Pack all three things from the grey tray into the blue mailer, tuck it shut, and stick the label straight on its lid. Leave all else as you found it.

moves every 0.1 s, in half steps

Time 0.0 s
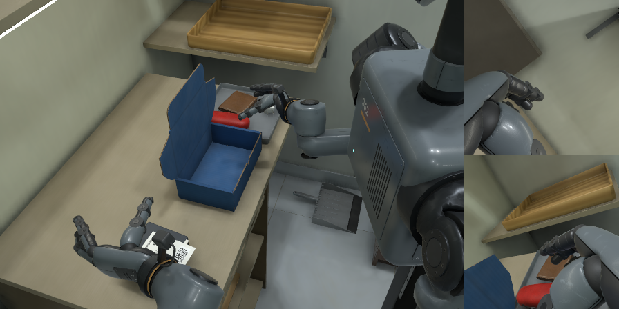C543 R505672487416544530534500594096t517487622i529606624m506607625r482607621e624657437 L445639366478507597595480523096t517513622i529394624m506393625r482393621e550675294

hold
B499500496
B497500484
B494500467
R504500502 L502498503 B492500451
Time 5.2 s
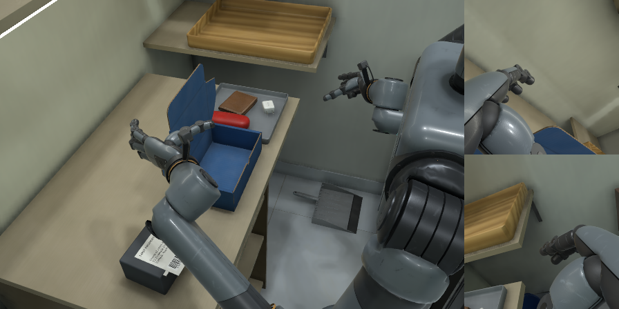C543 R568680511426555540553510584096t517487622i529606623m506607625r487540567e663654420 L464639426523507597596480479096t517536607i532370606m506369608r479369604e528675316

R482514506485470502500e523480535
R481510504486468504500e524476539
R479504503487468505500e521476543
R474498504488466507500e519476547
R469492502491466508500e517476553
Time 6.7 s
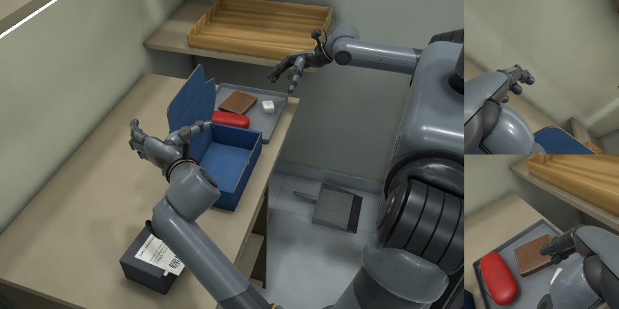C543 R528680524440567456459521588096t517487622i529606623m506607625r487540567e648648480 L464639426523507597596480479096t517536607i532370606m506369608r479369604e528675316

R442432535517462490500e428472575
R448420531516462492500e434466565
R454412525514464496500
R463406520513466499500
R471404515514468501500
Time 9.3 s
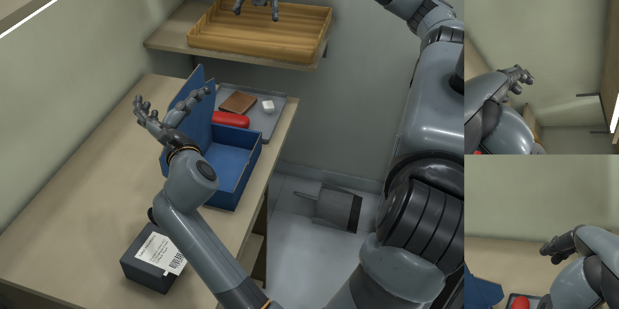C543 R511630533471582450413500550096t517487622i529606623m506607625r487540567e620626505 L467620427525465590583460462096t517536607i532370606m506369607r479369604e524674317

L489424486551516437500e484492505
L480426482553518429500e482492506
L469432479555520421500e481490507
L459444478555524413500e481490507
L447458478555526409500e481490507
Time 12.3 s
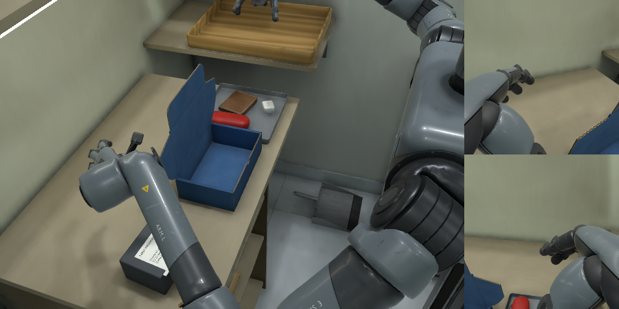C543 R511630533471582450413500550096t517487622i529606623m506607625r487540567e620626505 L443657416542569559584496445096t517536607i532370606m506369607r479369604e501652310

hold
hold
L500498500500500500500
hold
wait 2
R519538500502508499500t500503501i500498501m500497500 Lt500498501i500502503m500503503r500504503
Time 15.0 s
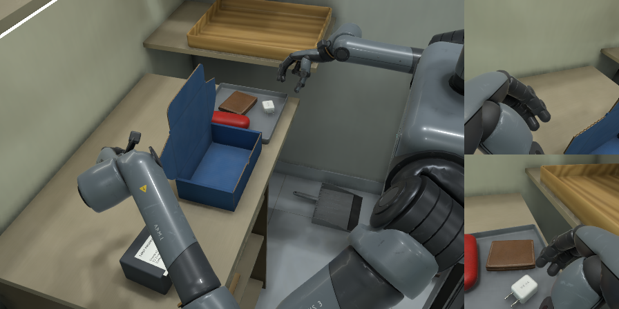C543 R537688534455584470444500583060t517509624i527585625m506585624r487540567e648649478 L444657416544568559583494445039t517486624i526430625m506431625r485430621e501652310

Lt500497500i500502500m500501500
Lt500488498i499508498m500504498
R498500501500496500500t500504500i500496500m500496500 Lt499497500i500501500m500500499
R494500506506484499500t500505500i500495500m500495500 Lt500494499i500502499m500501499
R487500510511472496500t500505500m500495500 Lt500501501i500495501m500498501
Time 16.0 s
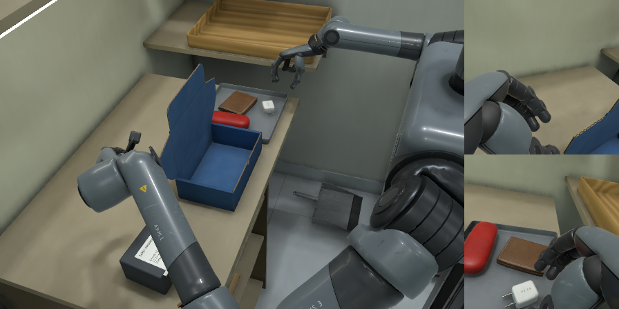C543 R533689538472590468418495558047t517515624i526578625m506578624r487540566e641642489 L444657416544568559583494445029t517476624i526431625m506431624r485430621e501652310

R487500510511468496500t500501500i500500499m500500501r500500501
R487500510511468496500i500501500m500501500
R486500511513468495500
R486500511513468495500
R486500511513468495500
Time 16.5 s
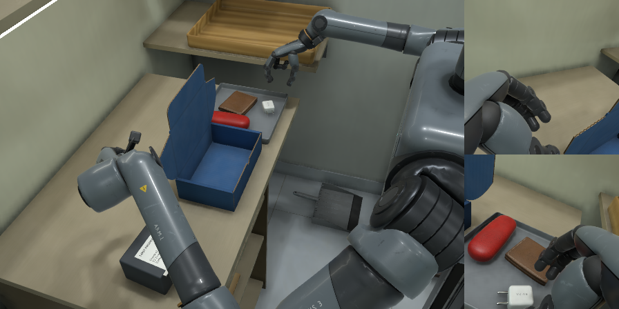C543 R530689541485595472405494530046t517516624i526578625m506578625r487540567e632641495 L444657416544568559583494445029t517476624i526431625m506431624r485430621e501652310

R487500510513468495500
R486500508511468496500
R486500508511468496500
R486500508512468493500
R486500508512468493500
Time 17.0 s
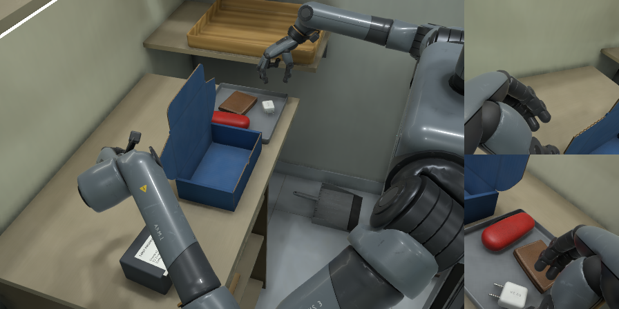C543 R527690543497598481400497500046t517516624i526578625m506578625r487540567e622640500 L444657416544568559583494445029t517476624i526431625m506431624r485430621e501652310

R488500507511470496500
hold
R498500501502496499500
hold
hold
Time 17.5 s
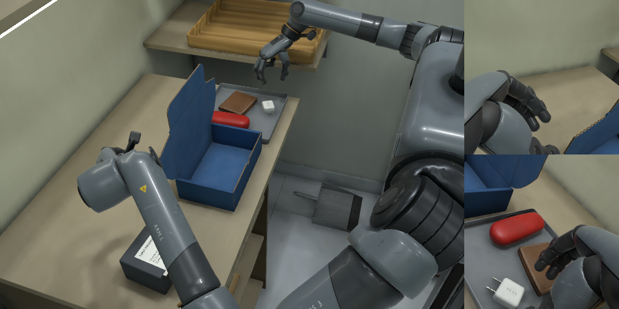C543 R525690545502599486401500486046t517516624i526578625m506578625r487540567e616640501 L444657416544568559583494445029t517476624i526431625m506431624r485430621e501652310

R490540487
R482580474e491528489
R481594472
R485584479503502501500
R492566486
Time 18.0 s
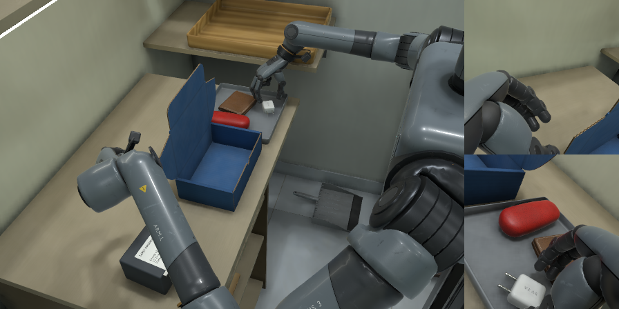C543 R522708540502599486401500487046t517516624i526578625m506578625r487540567e614647499 L444657416544568559583494445029t517476624i526431625m506431624r485430621e501652310

R499546494
R500522500
hold
hold
Rt500503500i500497500m500498500
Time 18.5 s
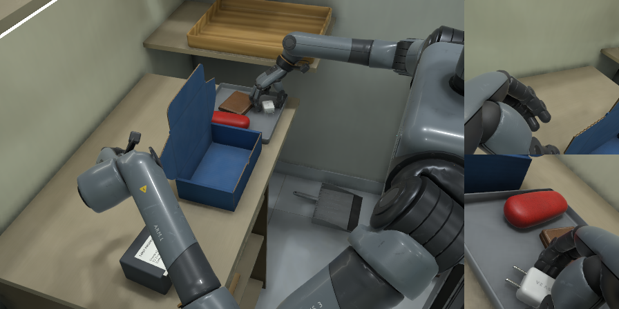C543 R521713539501599487401500487046t517516624i526578625m506578624r487540567e612649497 L444657416544568559583494445029t517476624i526431625m506431624r485430621e501652310

Rt500505500i500495500m500496500
R502504499m500496500
Rt500505500i500495500m500496501
Rt500504500i500495500m500496501
Rt500504500i500495500m500496501
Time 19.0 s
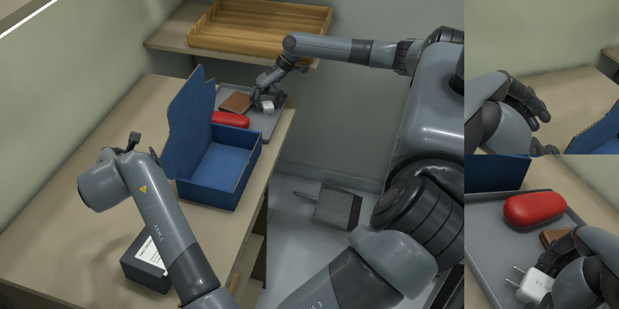C543 R521713539501599487401499487035t517522624i526572625m506573625r487540567e612649497 L444657416544568559583494445029t517476624i526431625m506431624r485430621e501652310

Rt500499500i500499500m500495500
Rt500499500m500495500
Rt500502500i500498500m500499500
Rt501510498i500495499m500498499r500500499
Rt501516496i499493498m500496498r500500497
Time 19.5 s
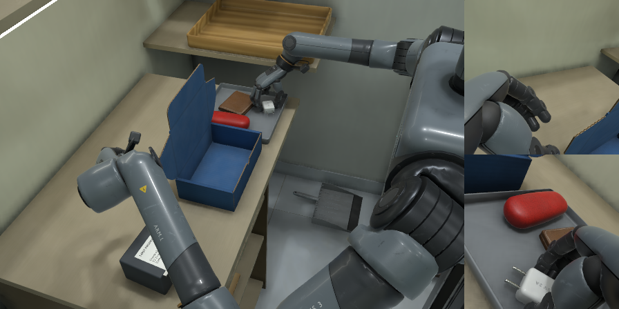C543 R521713539501599487401499487033t517522624i526570625m506571624r487540567e612649497 L444657416544568559583494445029t517476624i526431625m506431624r485430621e501652310

R503504501t501519496i499491498m500493498
Rt501517496r500500497
Rr500500497
Rr500500497
Rt502516496r500500497
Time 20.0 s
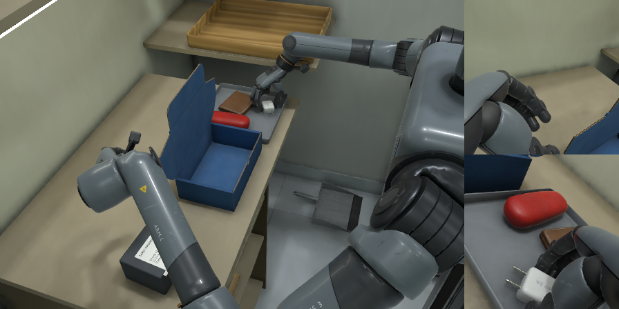C543 R521714539501599487401499487031t516524623i526571625m506572624r487540562e612649497 L444657416544568559583494445029t517476624i526431625m506431624r485430621e501652310

hold
R502498499r500500497
R499476494
R493452481499498498500
R479442452500494500500r500501498
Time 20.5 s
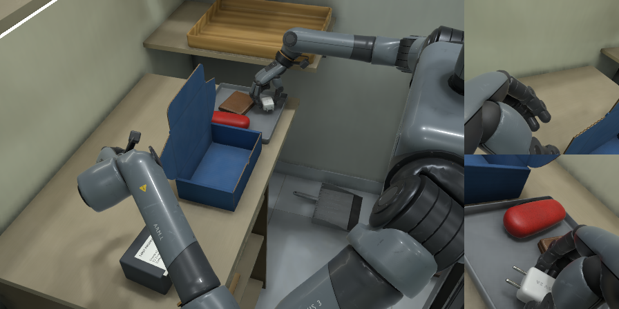C543 R521709537502599487401500487031t516524623i526571625m506572624r487540558e614647498 L444657417544568559583494445029t517476624i526431625m506431624r485430621e501652310

R466450423500492500500
R460456405500490500500
R458458402497490499500t503515497r500502499
R456460403497490499500
R457464405500488500500 L500500500
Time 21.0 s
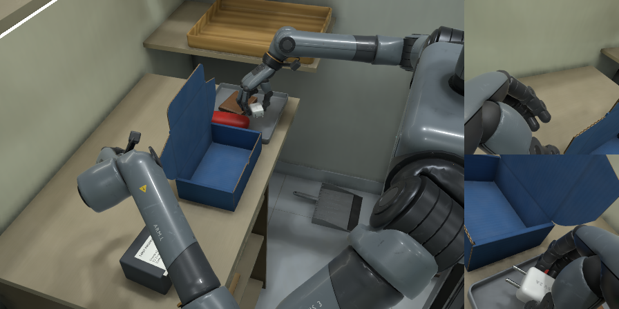C543 R510697513503599487402500478031t517523624i526571625m506571624r486543556e616646498 L444657416544568559583494445029t517476624i526431625m506431624r485430621e501652310

R458470402500488500500
R458474402498490501500
R457478400498490501500
R456486398498490501500
R455494397498490501500
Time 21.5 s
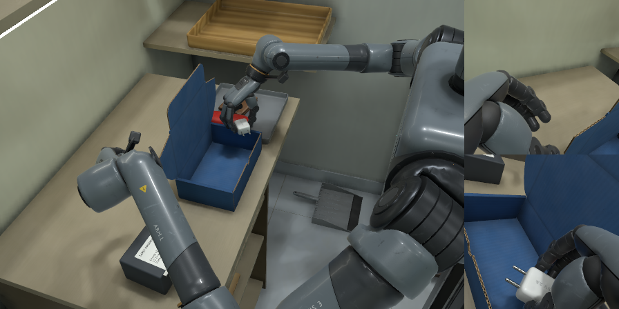C543 R498690484505599487405500468031t517523624i526571625m506571624r486543556e608649498 L444657416544568559583494445029t517476624i526431625m506431624r485430621e501652310

R454498395500488500500
R454502395500488500500
R456506396500490500500
R456508396500490500500
R458508402498490501500
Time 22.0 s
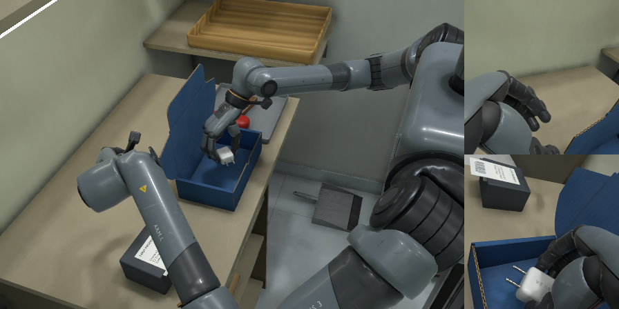C543 R486692455507599487409501458031t517523624i526571625m506571624r486543556e592656493 L444657416544568559583494445029t517476624i526431625m506431624r485430621e501652310

R473504439
R492500479t501516496
hold
hold
R501500502
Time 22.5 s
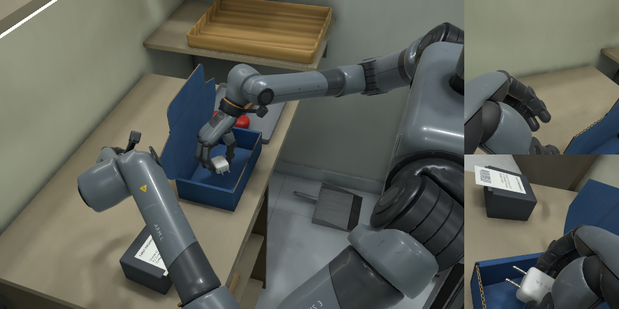C543 R484692450506599487410500457031t517523624i526571625m506571624r486543556e588658490 L444657416544568559583494445029t517476624i526431625m506431624r485430621e501652310

hold
R499520498
R497554499
R498580501503500501500
R498588501
